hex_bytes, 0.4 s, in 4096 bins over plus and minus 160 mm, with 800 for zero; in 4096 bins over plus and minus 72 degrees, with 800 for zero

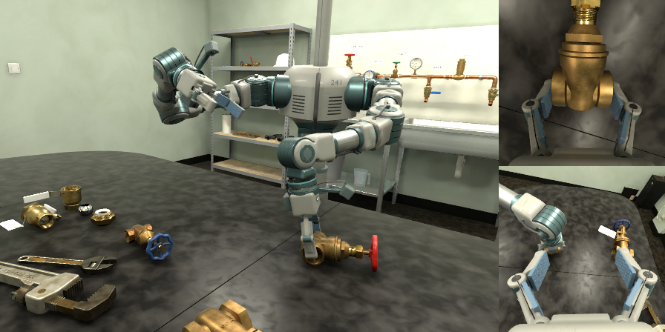R -45 65 719, 69 44 -57, -55 -20 -81, 90. L 158 360 685, 23 97 -5, -32 2 -95, 71. Base. Camera 396, 1 25 97, 100 -3 0

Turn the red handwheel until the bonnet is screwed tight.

8008008008008008000F47E58048478008008005D7800800800
